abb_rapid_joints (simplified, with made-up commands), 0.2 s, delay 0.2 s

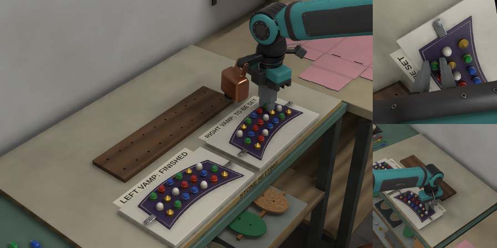R joints -17 -9 121 0 68 -78, 520 138 848, 0 0 -100, -100 -8 0, 18. Camera -405 901 1648, 70 -40 -59, -51 -86 -3
MoveAbsJ [-16.8,-9.0,120.8,-0.1,68.1,-77.5], v10, fine, tool0;
g_MoveTo 18.4;

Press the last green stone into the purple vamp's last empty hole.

MoveAbsJ [-16.7,-9.4,119.1,-0.1,70.3,-77.6], v60, fine, tool0;
